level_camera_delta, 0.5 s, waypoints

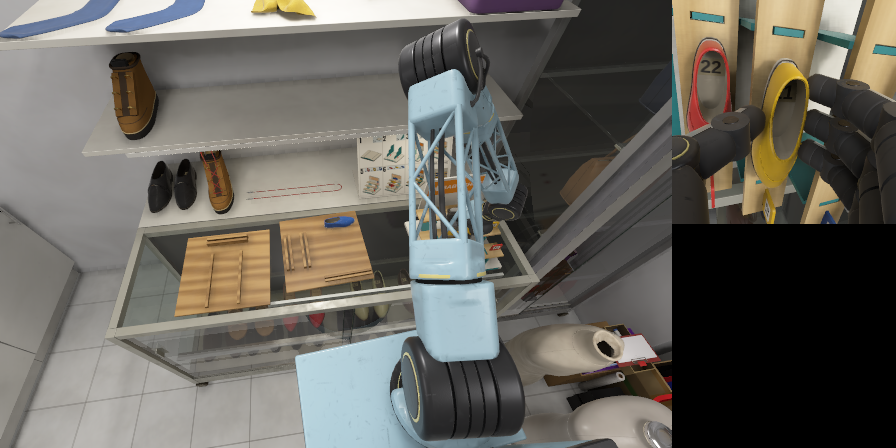R 438 891 645, -8 93 35, -25 -36 90, 28, tips 0 -27 176, 30 24 178, 0 24 178, -30 24 177. Base. Head -12 53. Camera 1960, 0 80 60, 100 0 0

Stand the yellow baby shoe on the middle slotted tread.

R502514499500499499486t500510497i500496498m500494498r500495498
